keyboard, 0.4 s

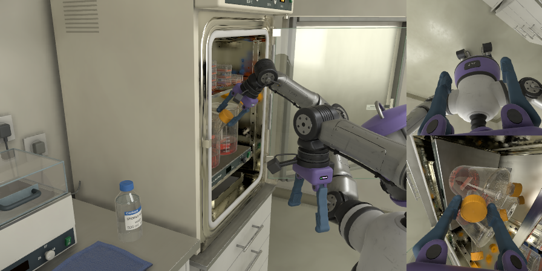R 81 300 1199, -57 76 33, -54 -64 54, 50. L 230 398 694, 0 100 0, -27 0 96, 100. Camera 607, 0 30 95, 100 1 0

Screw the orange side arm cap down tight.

R> r1 k5 e6 j2 x19
